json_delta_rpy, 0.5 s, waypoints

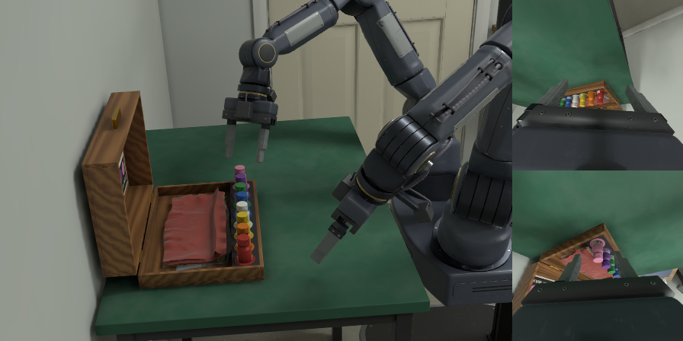R 517 -24 93, 20 44 -87, -91 41 0, 62. L 374 349 110, 45 -27 -85, 52 85 0, 110. Base. Camera 508 1302 734, -1 -89 -46, -100 4 -6

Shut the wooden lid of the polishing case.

{"right": {"position": {"x": -45.3, "y": -72.9, "z": 7.1}, "rotation": {"roll": 5.3, "pitch": -2.7, "yaw": -8.6}, "grip": 0.72}, "left": {"position": {"x": -0.1, "y": -0.1, "z": 0.2}, "rotation": {"roll": 0.1, "pitch": -0.3, "yaw": -0.2}}, "base": {"forward": 0.2, "left": 0.6, "turn_left": 0.1}}
